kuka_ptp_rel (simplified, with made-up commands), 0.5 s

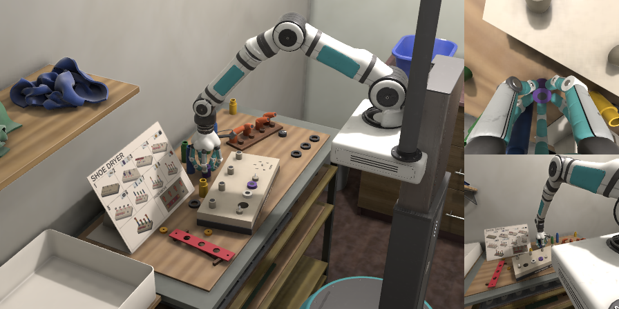R joints -13 57 84 0 39 -62, 648 138 50, 0 0 -100, 26 97 0, 31, tips 0 -22 148, 23 -8 147, 14 20 147, -14 19 148, -22 -7 147. Torso joints 788. Base. Camera -364 1903 1370, 39 -75 -53, -89 -46 0

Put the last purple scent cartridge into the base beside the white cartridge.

PTP_REL {A1 -0.18, A2 -1.65, A3 0.90, A4 0.00, A5 0.74, A6 0.18}
GRIP(14.3)
SET_thumb({thumb_x 0.0, thumb_y 7.4, thumb_z -3.8})
SET_index({index_x -8.0, index_y 3.3, index_z -4.8})
SET_middle({middle_x -5.0, middle_y -6.8, middle_z -5.0})
SET_ring({ring_x 6.0, ring_y -9.0, ring_z -5.4})
SET_little({little_x 8.6, little_y 2.4, little_z -5.1})
